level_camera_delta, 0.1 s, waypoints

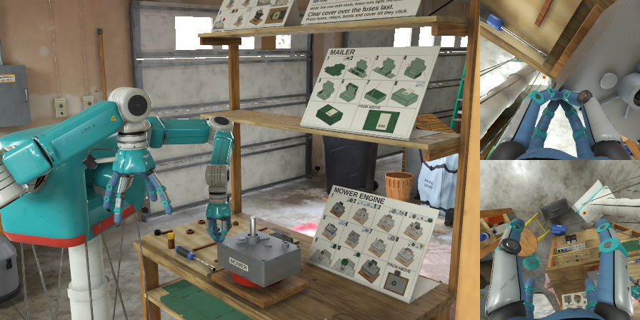R -221 307 981, 1 100 0, 32 -1 95, 126, tips 0 -73 123, 72 0 123, 0 72 123, -72 0 123. L -79 594 1537, 0 100 0, 87 0 50, 5, tips 0 9 123, 9 0 123, 0 -10 123, -10 0 124. Base. Camera 751, 0 21 98, 100 2 0

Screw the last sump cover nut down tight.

R501500500500500501500i500500500r500500500 L500502498500580500495t499488493i486500492m498517490r519500489 B500500500
